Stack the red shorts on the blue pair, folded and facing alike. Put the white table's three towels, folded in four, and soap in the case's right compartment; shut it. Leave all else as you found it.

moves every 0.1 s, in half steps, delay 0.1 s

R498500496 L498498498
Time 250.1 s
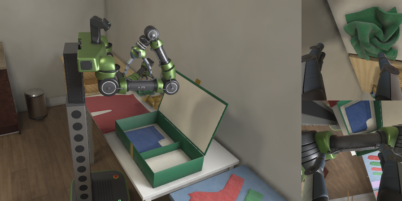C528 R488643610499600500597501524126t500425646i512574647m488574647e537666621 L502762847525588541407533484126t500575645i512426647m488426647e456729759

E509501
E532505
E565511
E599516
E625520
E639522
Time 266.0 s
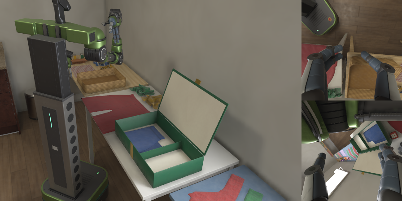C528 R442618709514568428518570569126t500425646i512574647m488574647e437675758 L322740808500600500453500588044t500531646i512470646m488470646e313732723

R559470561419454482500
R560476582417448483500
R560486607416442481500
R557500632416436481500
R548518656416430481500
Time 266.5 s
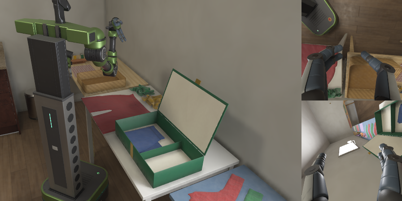C528 R455611724548515414512596524126t500425646i512574647m488574647e427697747 L322740809500600500453500588044t500531646i512470646m488470646e313732723

R537542679415424484500
R520572696416418486500
R501604707415414488500
R483636706413416492500
R467664696406426493500
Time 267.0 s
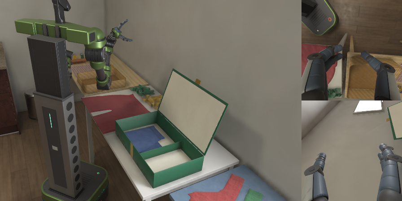C528 R461622764585466459524593474126t500425646i512574647m488574647e417718725 L322740809500600500453500588044t500531646i512470646m488470646e313732723

R460690675395442487500
R458712647383460475500
R461738620373472464500
R462764590370476457500
R461788560370474457500
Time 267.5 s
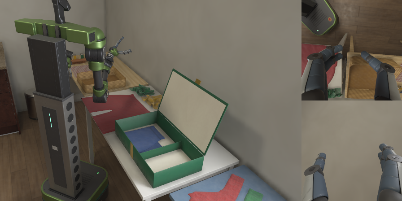C528 R453664800582449526551546427126t500425646i512574647m488574647e414730695 L322740809500600500453500588044t500531646i512470646m488470646e313732723

R464794532379466468500
R471768518396460489500
R485720520414458520500
R502660532434464548500
R515608542445474567500
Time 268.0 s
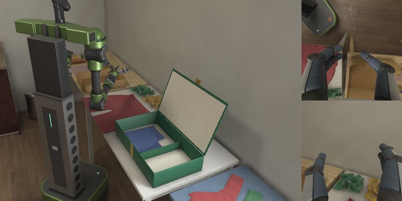C528 R446718809562480576574482435126t500425646i512574647m488574647e414732670 L322740808500600500453500588044t500531646i512470646m488470646e313732723

R521570541453484575500
R524548533457490575500
R524536518458496572500
R522530505459502569500
R521526493459506563500
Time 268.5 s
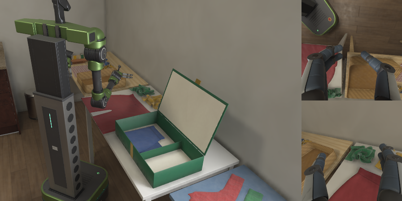C528 R450733816551530580584502446126t500425646i512574647m488574647e415732679 L322740809500600500453500588044t500531646i512470646m488470646e313732723

R518522483459510559500
R519516474460514556500
R518510467460516552500
R516506464460518547500
R515502460462518542500
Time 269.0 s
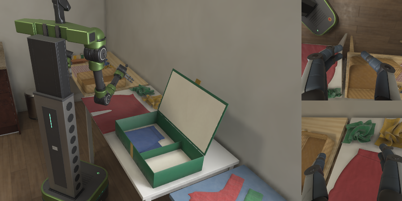C528 R454739812533573560574520435126t500425646i512574647m488574647e420731690 L322740809500600500453500588044t500531646i512470646m488470646e313732723

R514498458467518537500
R514496458469518534500
R510494460472518530500
R509492463474518525500
R506492466477516522500
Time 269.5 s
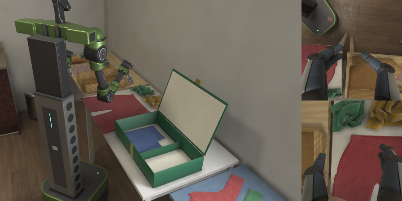C528 R456739803518591538559521422126t500425646i512574647m488574647e424729697 L322740808500600500453500588044t500531646i512470646m488470646e313732723

R506492471482514517500
R504492476486510513500
R502494481489508510500
R503494488
R501496493
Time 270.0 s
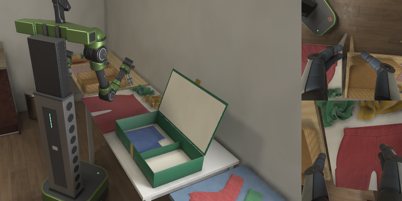C528 R457738798510596525550517415126t500425646i512574647m488574647e427728700 L322740808500600500453500588044t500531646i512470646m488470646e313732723

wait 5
R498498496
hold
hold
hold
R503510507496500502500t500502500i500498500m500498500 L515506493
R508522518495500503500t500511500i500489500m500489500 L532512488
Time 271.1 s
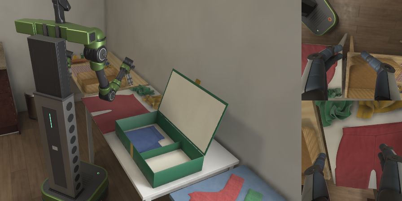C528 R457738797510597524550517415126t500425646i512574647m488574647e427728700 L322740808500600500453500588044t500531646i512470646m488470646e313732723

R513532529491500504500t500512500i500488500m500488500 L548520484
R515538533491500504500t500511500i500489500m500489500 L554524484
R516542534489500505500t500510499i500490499m500490499 L560530481500498500500
R515548537489500505500t500511500i500489500m500489500 L561534480
R516550539489502505500t500511500i500489500m500489500 L564540477
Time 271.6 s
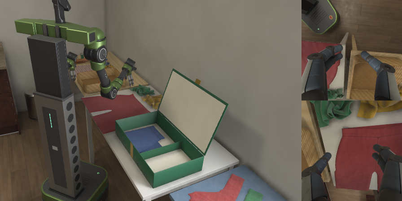C528 R460746803507598518549512414099t500441646i512557647m488557647e429726706 L333745806499600500452499588044t500531646i512470646m488470646e313732721

R517554541487502506500t500512500i500488500m500488500 L564546477
R516558539487500506500t500511500i500489500m500489500 L564552477499498498500
R516560539487500506500t500511500i500489500m500489500 L562558478
R514562535488500503500t500511500i500488500m500488500 L561560479
R512560532490500502500t500512500i500488500m500488500 L557564480
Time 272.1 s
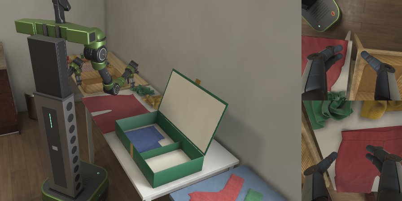C528 R463758812502600508548506413066t500458646i512541647m488541647e433722715 L346755801500600500451500587044t500531646i512470646m488470646e313733718

R509556529492500502500t500504500i500497500m500497500 L549564482
R507552525495500503500t500514497i500490498m500490498 L543564483
R507548521495500503500t500503499i500498499m500498499 L536560483
R507544519495500503500t500513497i500490498m500490498 L531558486
R505540515t500498501i500500501m500500501 L527554487
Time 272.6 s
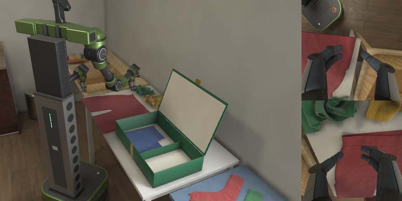C528 R466770817500600502548502412042t500471644i512530646m488530646e437717722 L356769798500600500451500587044t500531646i512470646m488470646e312733717

R503536512496500502500t500497501 L522550490
R503524507 L514534491
L506518495
hold
hold
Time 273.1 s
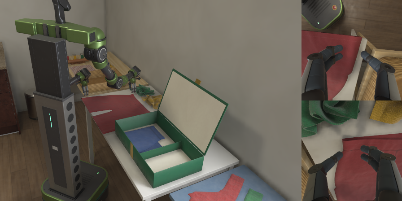C528 R466776820499600500548500412043t500469645i512529647m488529647e438714726 L360777797500600500451500587044t500531646i512470646m488470646e312733716

hold
R496506502 L499506503
R494516505 L500514504
R490526507499498498500 L501524506
R492532506 L500530504
R495536503 L499534503
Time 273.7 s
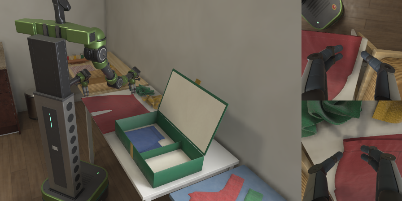C528 R466779821500600500548500413043t500469645i512530647m488530647e438713727 L360779797500600500451500587044t500531646i512470646m488470646e312733717

R497538499 L498536501
R497536499 L497532499
R499530498 L499526498
R499518498 L499516498
hold
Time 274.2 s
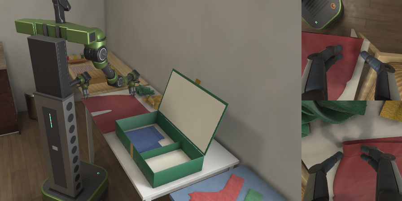C528 R465786821500600499549500413043t500469645i512530647m488530647e439712729 L360786798500600500451500587044t500531646i512470646m488470646e312733717

hold
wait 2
R499500498 L499500498
R499504498 L499502498
R499504498 L499504498
R499506498 L499506498
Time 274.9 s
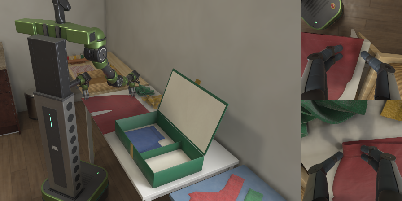C528 R465787821500600500549500413043t500469645i512530647m488530647e439711729 L360787798500600500451500587044t500531646i512470646m488470646e312733716

R499506498 L499506498
R499506498 L499506498
R499504498 L499506498
R497504497 L497506499
R497506497 L497506499
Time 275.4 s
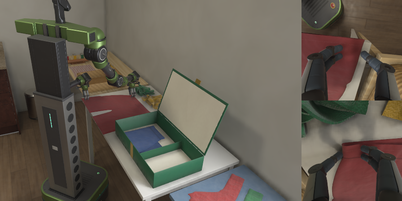C528 R465789821500600500549500413043t500469645i512530647m488530647e439711730 L360788798500600500451500587044t500531646i512470646m488470646e312733716

R497506497 L497506499
R499506498 L499506498
hold
R499506498 Li500500501
Ri500501500
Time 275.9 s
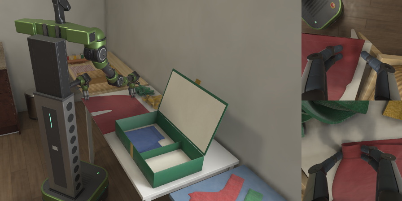C528 R465789821500600500549499413043t500469645i512529646m488530646e439710730 L360789798500600500451500587044t500531646i512470646m488470646e312733717

Rm500501500 Li500499501m500499501
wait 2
Rt500504500i500496500m500496500 Lt500495500i500504501m500504501
Li500505500
R498504496t500504500 L497504499t500495500m500505500
Rt500504500i500496500m500496500 L498504501t500495500i500505500m500506500
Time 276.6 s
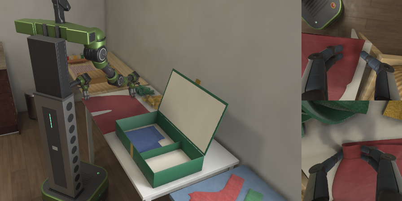C528 R465789821500600499549499413040t500471645i512529646m488529646e439710730 L360789798501600499451501587040t500528646i512472647m488472647e312733717

Rt500504500i500496500 Lt500495500i500505500
Rt500504500m500496500 Lt500495500i500505500m500505500
Rt500504500i500496500 L497502499t500495500i500505500m500505500
Rt500504500m500496500 Lt500495500i500505500m500505500
Rt500504500i500496500 L497504499t500495500i500505500m500505500
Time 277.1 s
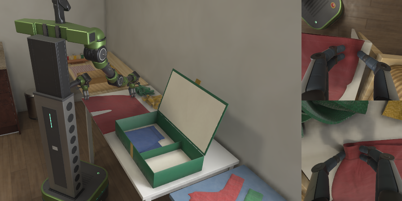C528 R466789821500600499549499413032t500476645i512526646m488526646e439710730 L360789798501600500451501587028t500521646i512477647m488476647e312733717

Rt500504500i500501500m500501500 Lt500495500i500505500m500505500
R497502499t500505500m500502501 Lt500495500i500505500m500505500
Rt500505500 Lt500495500i500505500m500505500
R497504499t500505500i500501501 Lt500495500i500505500m500505500
Rt500505500i500501501 Lt500495500i500505500m500506500
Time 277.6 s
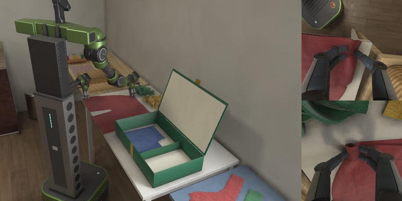C528 R465789821500600499549499413026t500482645i512525646m488525646e439710730 L360789798501600500451500587016t500514646i512482647m488481647e312733717

Rt500505500 Lt500494500i500505500
Rt500505500 Lt500494500i500506500m500506500
Rt500505500 L496502500t500494500i500506500m500506500
Rt500505500 L496504500t500494500i500506500m500506500
Rt500506499 Lt500494499i500506499m500507499
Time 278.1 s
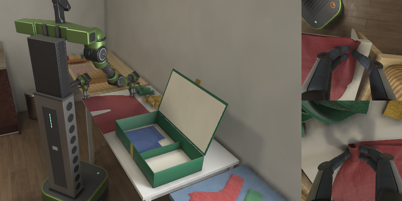C528 R465789821500600499549499413020t500488646i512526646m488526646e439710730 L360789798501600500451500587004t500507646i512487647m488486647e312733717

Rt500506499 Li500507499m500503499
R498504496t500506499 Lt500496499i500503499m500504499
Rt500505500 L497504497t500486493i500511495m500511495
Rt500504500 Lt500476486i500519491m500520491
Rt500508496i500492499m500492499 Lt500469478i500526487m500526487
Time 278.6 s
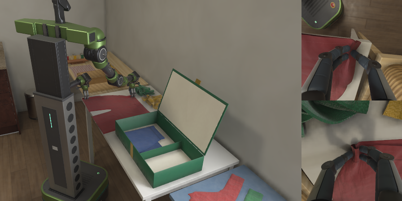C528 R465789821500600499549499413014t500495645i512526646m488526646e439710730 L360789798501600500451500587001t500506647i512488648m488487648e312733717

Rt500518488i500483495m500483495
Rt500526481i500475491m500475491
Rt500522484
Rt500520487 L497504499
hold
R499504498
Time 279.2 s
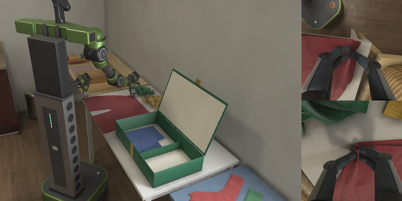C528 R465790821500600499549499413000t500504641i512521645m488521645e439710730 L360789798500600500451500587000t500504646i512489647m488488647e312733717

hold
hold
hold
R499502498 L497506499
hold
L497504499
R497504499
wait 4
R499502498
hold
hold
R499504498
hold
hold
R499496498 L500492496502500499500
R499490498 L500482491504500498500
R500484496 L501472488505500497500
R500478496 L503466488505500497500t500471480i500525487
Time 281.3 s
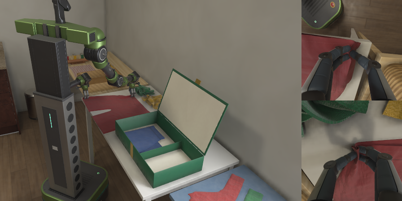C528 R465789821500600499549499413000t500504641i512521645m488521645e439711730 L360787797501600501451499587000t500503645i512489647m488489646e312733716

R501474493 L505460487507500497500
R502472495 L505458487507502497500
R503472492 L504458485507500497500
R503474492 L506456484507500497500
R504474489 L508452483508500494500
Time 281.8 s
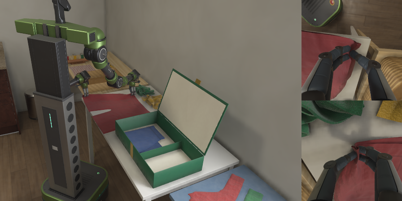C528 R466784820500600500549500413000t500504641i512521645m488521645e439712728 L361779795503600506452496587000t500503645i512489647m488489647e309733713

R506472489 L509448481508500494500
R507470486 L509446476510500493500
R506470484 L511444475510500493500
R507472481 L512444473510500493500
R507472481 L512444473510500493500
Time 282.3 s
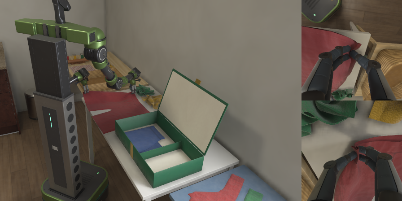C528 R467779818500600500549500413000t500504641i512521645m488521645e438714725 L363770791507599512451493587000t500503645i512489647m488489647e306732711

R509472482 L513446472511500495500
R509472482 L513446472511500495500
R509474481 L513448472510500493500
R509474481 L513452470510500493500
R509476481 L513454470508500494500
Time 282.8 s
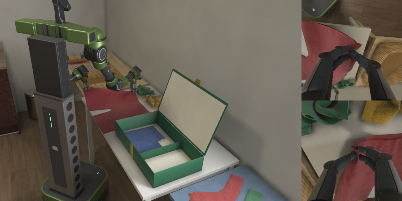C528 R469773814500600500549500413000t500504641i512521645m488521645e438716722 L367758786512597520451488586000t500503645i512489647m488489647e303732710

R508476483502500499500 L511458471508500494500
R508478483 L512460473506500495500
R508480483 L512464474506500495500
R508482483 L511466477507500497500
R506484484 L511468477507500497500
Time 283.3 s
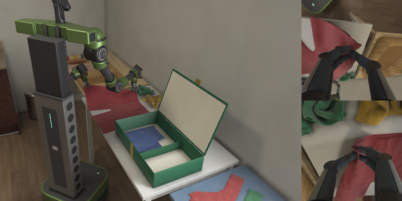C528 R471769811500600501549500413000t500504641i512521645m488521645e438718719 L369749780515595526450485586000t500503645i512489647m488489647e301732710

R507484486 L510470478505500497500
R505486487 L508472479505500496500
R504488489 L506480484
hold
hold
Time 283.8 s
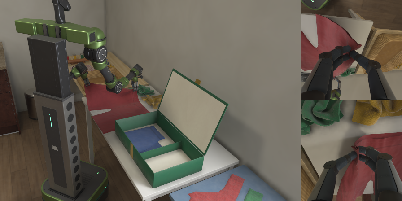C528 R472766808500600501549500413000t500504641i512521645m488521645e438719718 L372744777517594529450483585000t500503645i512489647m488489646e301732711

hold
L497498499
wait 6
B496495500
B488485500
B478472501
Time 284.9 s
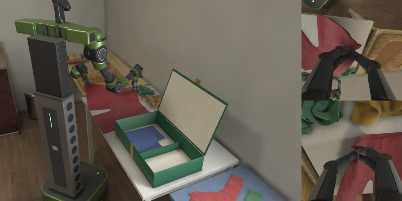C528 R472766808500600500549500413000t500504641i512521645m488521645e439719717 L372744776518594529450483585000t500503645i512489647m488489646e301732710

B470462501
B464455500
B461452500
B462452501
B466457501
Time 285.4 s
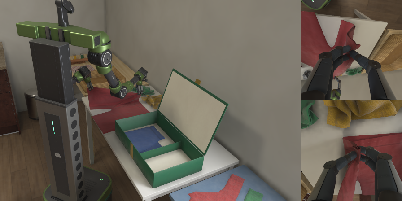C528 R485766785500600501549500413000t500504641i512521645m488521645e451719695 L384743754517594529450483585000t500503645i512489647m488489646e313732688

B472464500
B479474500
B489486500
hold
hold
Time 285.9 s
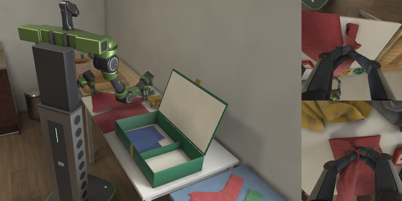C528 R495766767500600501549501413000t500504641i512521645m488521645e461719677 L395743735517594530450482585000t500503645i512489647m488489646e324732670

hold
hold
hold
hold
hold
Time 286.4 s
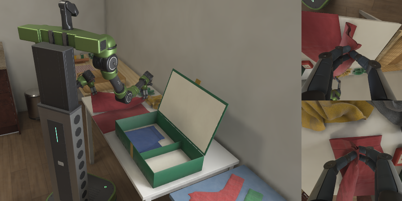C528 R495766768500600500549500413000t500504641i512521645m488521645e461719677 L394744736517594529450483585000t500503645i512489647m488489646e324732670

hold
hold
hold
hold
hold
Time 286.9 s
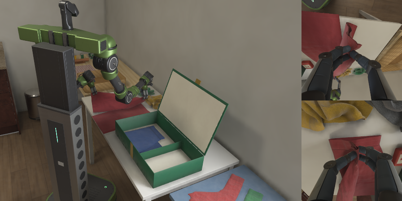C528 R495766768500600500549500413000t500504641i512521645m488521645e461719677 L394744736517594529450483585000t500503645i512489647m488489646e324732670

hold
hold
hold
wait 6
R498496496504500500500 L502492499502500499500
R500494496509500500500 L504484500504500498500
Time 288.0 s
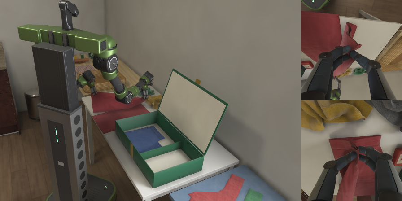C528 R495766768500600501549500413000t500504641i512521645m488521645e461719677 L394744736517594529450483585000t500503645i512489647m488489646e324732670

R499494494515500500500 L507476501506500499500
R501492493518500501500 L507470501508500498500
R501492493520500500500 L510468502508500498500
R501492493522500499500t500519486 L511466504510500498500
R500492496522502499500 L511466504510498498500
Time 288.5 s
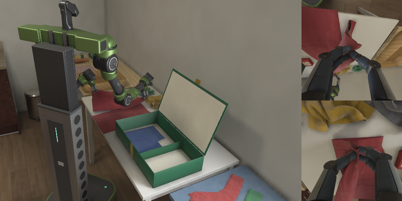C528 R495765767500600510549509413000t500504641i512521645m488521645e460721673 L396739737518593533450480584000t500503645i512489647m488489646e326732671

R499492494520502500500 L511466504508498498500
R500492496518500501500 L508470503508500498500
R499494494515500500500i500480493 L507474501
R500494496511500499500 L504482500504500498500
hold
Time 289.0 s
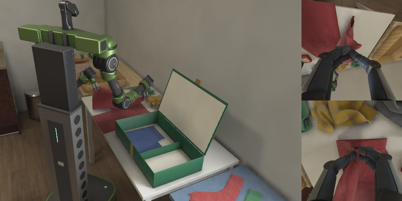C528 R495764767500597524549521415000t500504641i512521645m488521645e458725667 L398733738519590539449475583000t500503645i512489647m488489646e329732673

hold
hold
R498498501
B499499500
R497498503 B498498500
R496498506 B497497500
